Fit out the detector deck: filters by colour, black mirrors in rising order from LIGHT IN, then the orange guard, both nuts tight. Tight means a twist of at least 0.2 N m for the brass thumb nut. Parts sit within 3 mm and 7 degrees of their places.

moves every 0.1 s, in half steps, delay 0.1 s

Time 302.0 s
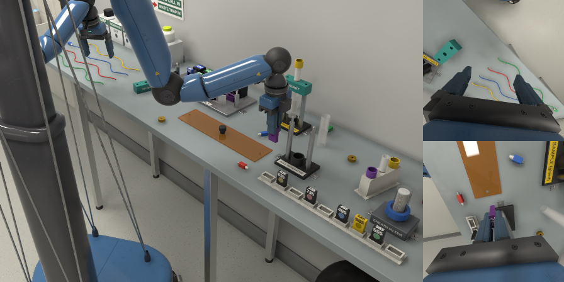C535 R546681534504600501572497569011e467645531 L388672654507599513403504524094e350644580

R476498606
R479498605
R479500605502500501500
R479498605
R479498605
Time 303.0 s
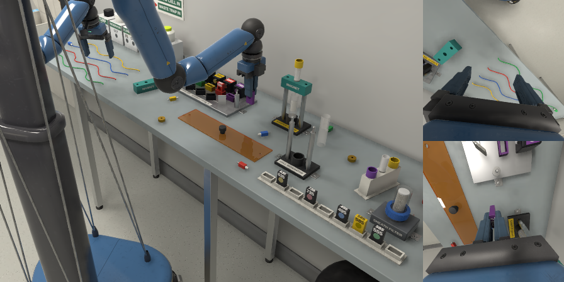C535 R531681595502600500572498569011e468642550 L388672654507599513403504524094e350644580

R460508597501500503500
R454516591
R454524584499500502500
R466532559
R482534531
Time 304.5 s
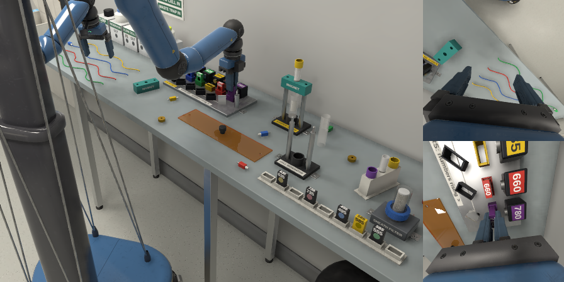C535 R518693623501600500571500570011e468639561 L388672654507599513403504524094e350644580

R501530498
R501512498499500502500
R501500498
hold
R500498500
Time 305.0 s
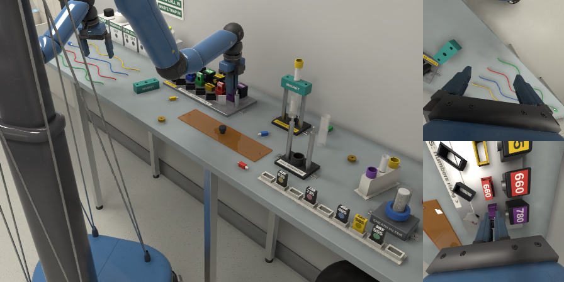C535 R518696623500600499571500570011e468639561 L388672654507599513403504524094e350644580

hold
hold
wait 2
R501498498500500500513
hold
hold
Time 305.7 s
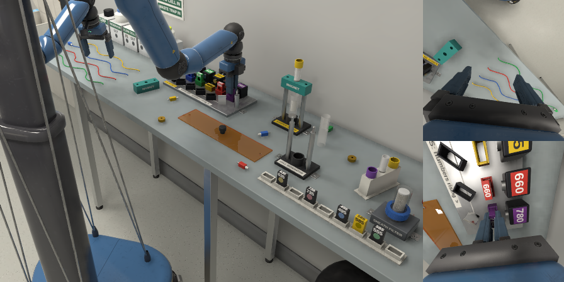C535 R518696623500600500571500570011e468639561 L388672654507599513403504524094e350644580

hold
R498500499
hold
R500488500
R500466500
R505450482500502500508
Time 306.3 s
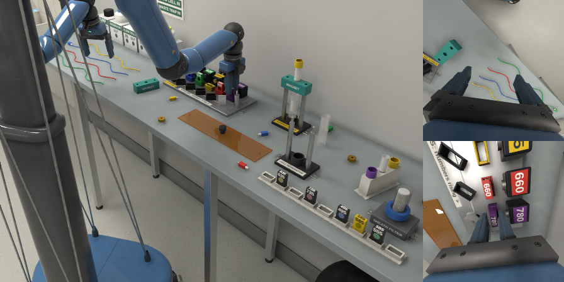C535 R518694623500600500571500570024e468639561 L388672654507599513403504524094e350644580

R517446450501504498500
R529454422499506497500
R537470408499508497500
R539484400499508497500
R537488399500508496500
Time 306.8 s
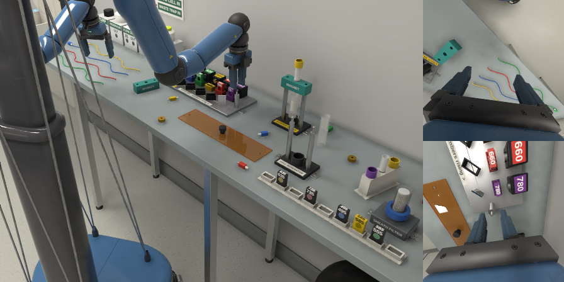C535 R525682605502600500575498566032e466643551 L388672654507599513403504524094e350644580

R538486402500508496500
R539486400498508496500
R539486400498508496500
R537488399500508496500
R537488399500508496500
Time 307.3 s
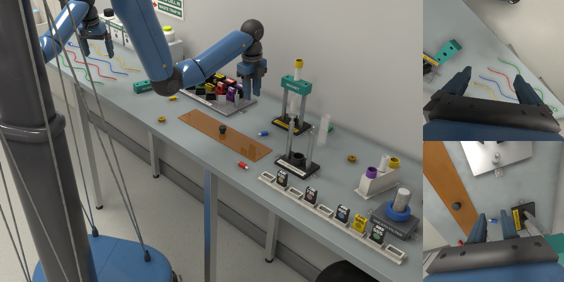C535 R535679580506600500579496561032e465644543 L388672654507599513403504524094e350644580

R538484402499508497500
R540484403499508497500
R546482404498508496500
R549482406498508496500
R553482408499508497500
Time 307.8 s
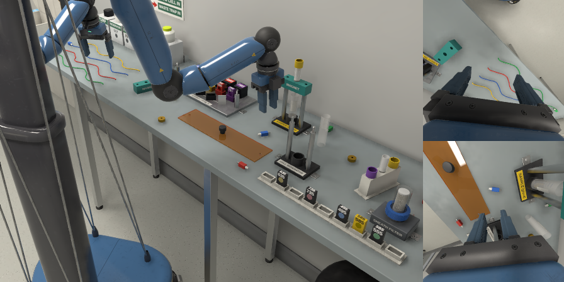C535 R547674550509600500584493554032e470644535 L388672654507599513403504524094e350644580

R553482408
R546482404
R536486401497498501500
R526488399499494502500
R518490397498490503500
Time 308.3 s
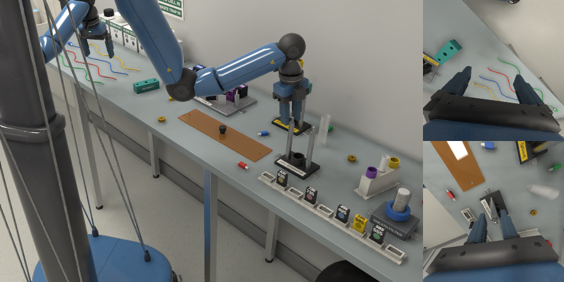C535 R560670524509600499585493553032e481640527 L388672654507599513403504524094e350644580

R516494396498488503500
R522496397499486506500
R533498399499484506500
R542498402499484506500
R548496408499484506500
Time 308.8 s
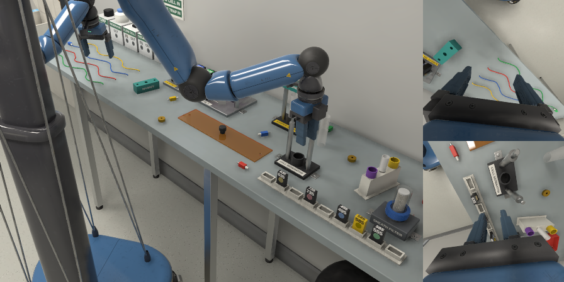C535 R567669495504600500577497564032e493632515 L388672654507599513403504524094e350644580

R544496424500486504500
R534496445499490502500
R522498469499494502500
R509498489
hold
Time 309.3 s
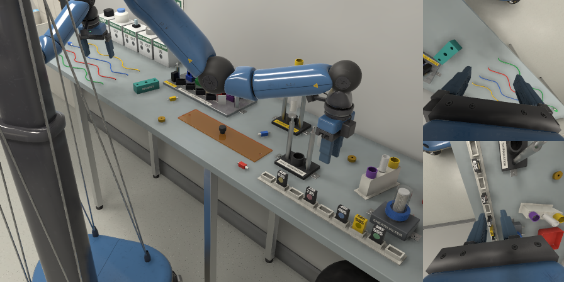C535 R576669479500600500571500571032e503622507 L388672654507599513403504524094e350644580

hold
hold
B498498500
B494493499
B488487499
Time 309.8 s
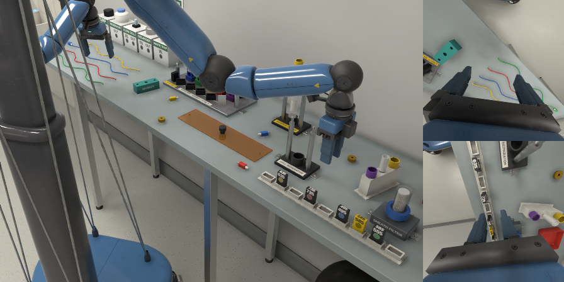C535 R576668479500600500571500571032e503622506 L388672653507599513403504524094e351644578

R503502495 B483481498
B478476498
B475473497
B475472497
B476474498
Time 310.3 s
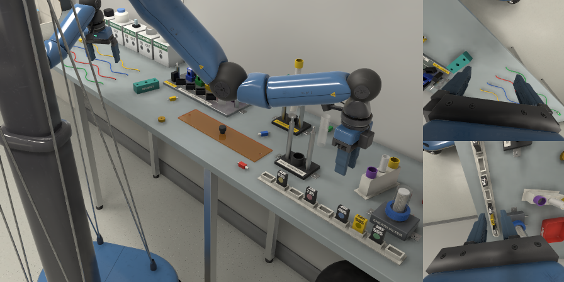C535 R586669463500600500571500570032e513622490 L399672639507599513403504525094e361644564

B478476498
B482481498
B488486499
B493492500
hold
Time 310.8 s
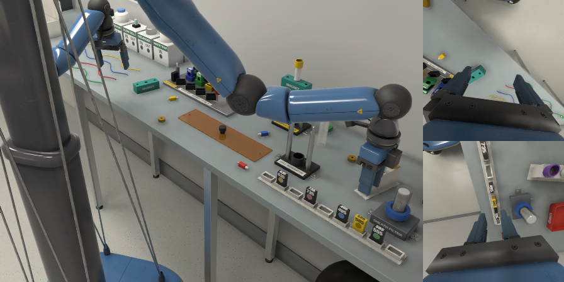C535 R593669450500600500572500570032e520622479 L407672627507599514403503526094e368644554

hold
hold
hold
hold
hold
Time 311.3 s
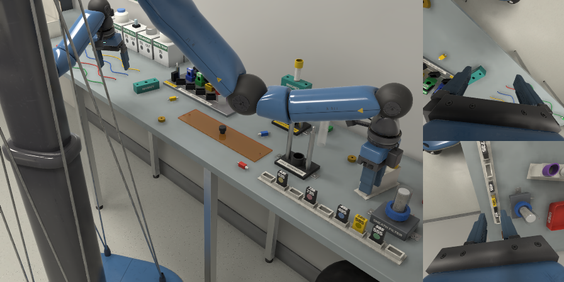C535 R593668450500600500572500570032e520622479 L407672627507599513403504526094e369644553

hold
hold
hold
hold
R500502500 L500504500
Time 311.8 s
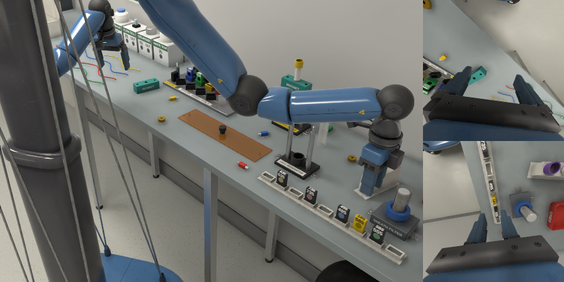C535 R594669449500600500572500570032e520622479 L408672626507599513403504526094e369644553

R500516500e500516500 L500514500e500516500
R501532498e500534500 L501530498e500534500
R500546500e500544500 L500544500e500544500
R500550500e500544500 L500550500e499544497
R499550502e497544501 L500550500e498542496
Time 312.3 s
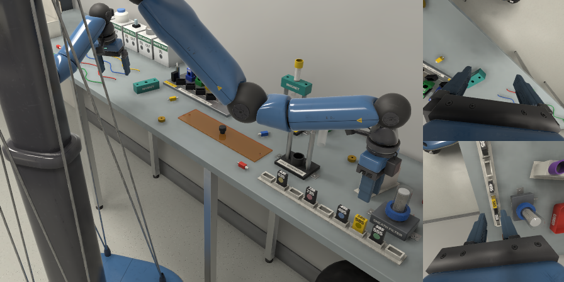C535 R593677449500600500572500570032e520630479 L408680627507599513403504526094e369653553

R500542500e500540500 L500544500e498540499
R498530499e501538498 L498530499e501538503
Re501528498 L498512499e502528504
hold
hold
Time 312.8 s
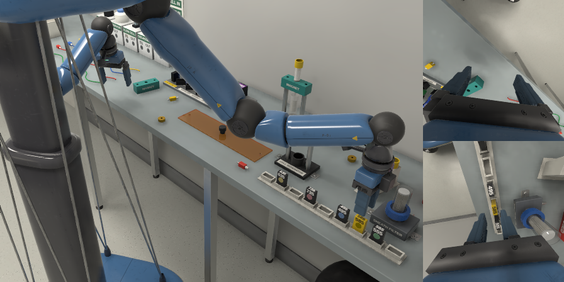C535 R593685450500600500572500570032e520639479 L408689626507599513403504526094e369661553

R500500500
hold
R500502500
R501510503
R500520504
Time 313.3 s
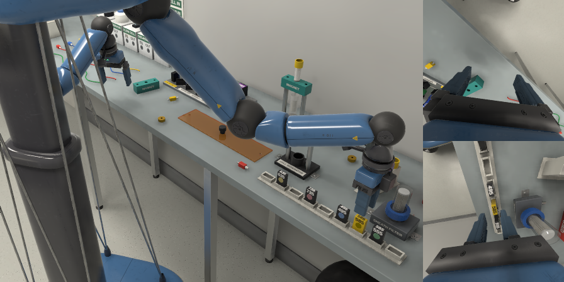C535 R593685450500600500572500570032e520638479 L407689627507599513403504526094e369661553

R498524503
R498524503
R499514502 L500500500
R500504500
hold
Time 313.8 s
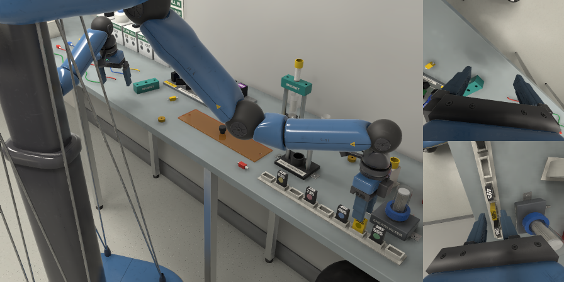C535 R593690450500600500572500570032e519639479 L408689627507599513403504526094e369661553

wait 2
R500514500
R501528498
R501532498
R501528498
R500518500
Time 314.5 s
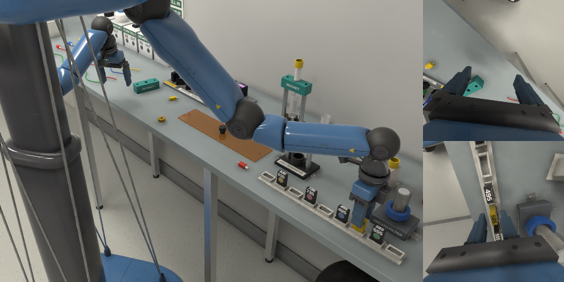C535 R594696450500600500572500570032e519639479 L408689627507599513403504526094e369661553

hold
hold
R500498500500500500468
hold
hold
hold
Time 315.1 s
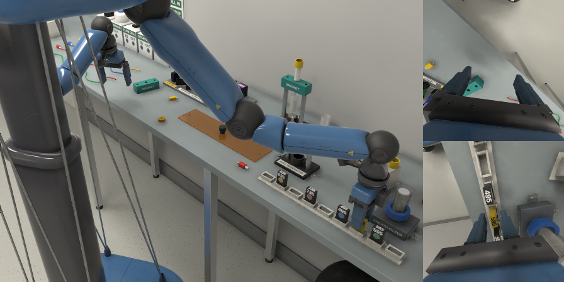C535 R594698450500600500572500570029e519639479 L408689627507599513403504526094e369661553

hold
hold
R500496500
R498478503
R497458512501500498500
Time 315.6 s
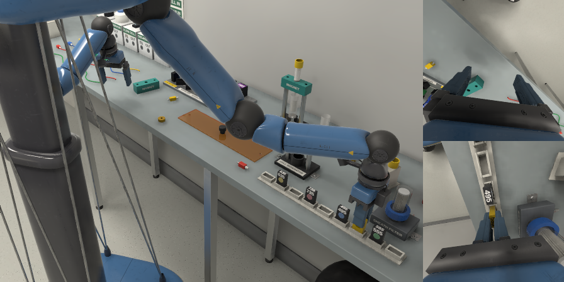C535 R594697450500600500572500570011e519639479 L408689627507599513403504526094e369661553

R490454545503500495500
R484460581502502492500
R477474600503502490500
R472486604506500490500
R463494601506500490500
